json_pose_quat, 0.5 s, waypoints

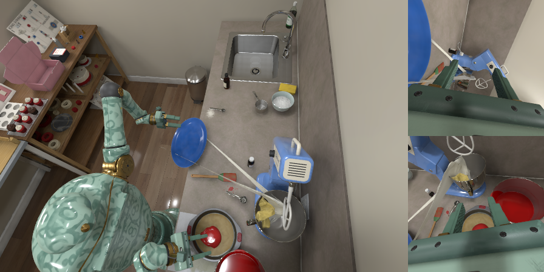R 461 13 1266, 75 34 -57, 41 -91 0, 46. L 187 578 1145, 99 6 -16, 15 2 99, 68. Base. Camera 557 25 2130, -19 44 -88, 98 19 -12
{"right": {"position": [0.461, 0.013, 1.266], "rotation": [0.097, -0.866, -0.185, -0.455], "gripper": 0.046}, "left": {"position": [0.187, 0.578, 1.145], "rotation": [0.448, 0.516, 0.558, 0.471], "gripper": 0.068}, "base": [0.000, 0.000, 0.000]}

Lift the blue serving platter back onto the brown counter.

{"left": {"position": [0.171, 0.574, 1.147], "rotation": [0.436, 0.564, 0.553, 0.431]}, "base": [0.000, 0.000, 0.001]}
